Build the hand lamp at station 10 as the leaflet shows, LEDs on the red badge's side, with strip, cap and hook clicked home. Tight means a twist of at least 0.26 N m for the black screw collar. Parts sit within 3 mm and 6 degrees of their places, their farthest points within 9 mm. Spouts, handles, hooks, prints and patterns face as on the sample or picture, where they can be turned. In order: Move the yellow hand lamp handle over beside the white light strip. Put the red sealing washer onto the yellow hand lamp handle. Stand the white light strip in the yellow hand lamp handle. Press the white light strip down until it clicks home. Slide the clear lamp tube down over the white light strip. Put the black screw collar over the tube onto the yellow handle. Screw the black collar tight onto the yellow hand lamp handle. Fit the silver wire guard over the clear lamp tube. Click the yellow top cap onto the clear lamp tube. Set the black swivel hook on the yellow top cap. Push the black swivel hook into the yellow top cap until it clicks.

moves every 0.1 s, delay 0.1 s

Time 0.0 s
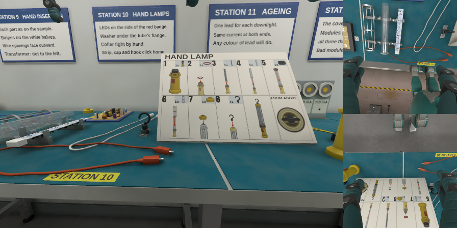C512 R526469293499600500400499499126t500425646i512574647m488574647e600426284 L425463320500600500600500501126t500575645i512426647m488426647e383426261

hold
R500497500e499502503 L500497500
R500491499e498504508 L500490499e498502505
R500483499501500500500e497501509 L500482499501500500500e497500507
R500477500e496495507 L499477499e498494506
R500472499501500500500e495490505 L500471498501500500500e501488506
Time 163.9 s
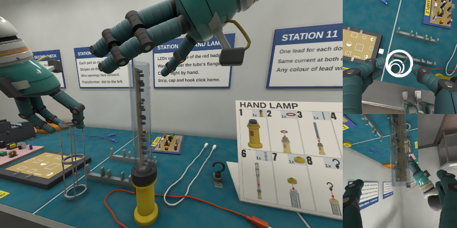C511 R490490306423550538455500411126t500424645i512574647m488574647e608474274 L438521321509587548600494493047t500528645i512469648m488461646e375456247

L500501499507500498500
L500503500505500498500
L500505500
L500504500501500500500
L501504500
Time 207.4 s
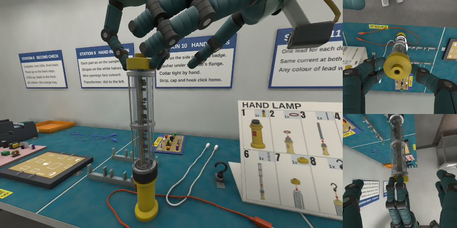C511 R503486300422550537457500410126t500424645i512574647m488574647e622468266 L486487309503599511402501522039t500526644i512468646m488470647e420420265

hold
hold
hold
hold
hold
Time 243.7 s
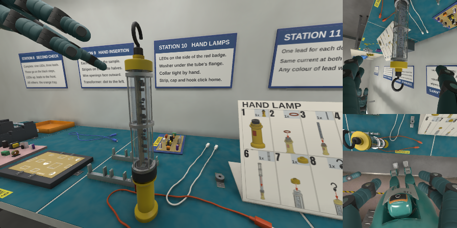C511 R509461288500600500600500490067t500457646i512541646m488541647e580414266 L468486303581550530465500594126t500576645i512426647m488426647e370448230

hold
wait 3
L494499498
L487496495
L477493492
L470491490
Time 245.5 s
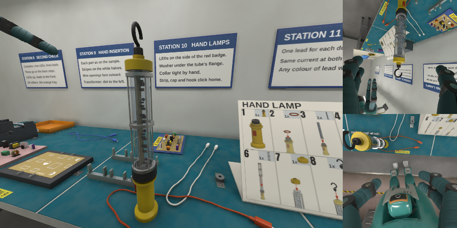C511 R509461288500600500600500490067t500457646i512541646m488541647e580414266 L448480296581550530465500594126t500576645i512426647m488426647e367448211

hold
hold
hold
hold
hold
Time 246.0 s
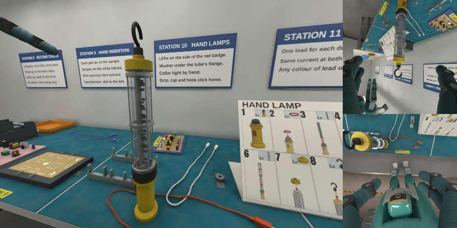C511 R509461288500600500600500490067t500457646i512541646m488541647e580414266 L448480296581550530465500594126t500576645i512426647m488426647e367448211

done
